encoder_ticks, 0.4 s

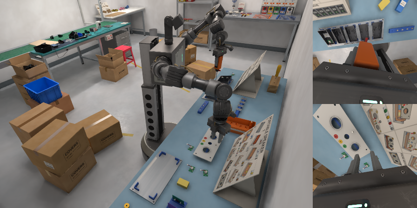R joints 125 54 -142 72 -74 26 -136, 518 -594 158, 0 0 -100, 85 -52 0, 32. L joints 133 19 -106 120 -67 34 160, 419 122 278, 0 -1 -100, -52 -85 1, 42. Torso joints 679. Base. Camera 541 -1395 931, -34 75 -57, 93 37 -6
3467,2662,430,2865,1205,2339,500,32,3556,2270,838,3413,1281,2433,3869,42,679,0,0,2048

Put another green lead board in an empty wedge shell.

3423,2681,434,2774,1205,2346,591,32,3554,2336,803,3416,1256,2420,3787,32,679,0,0,2048
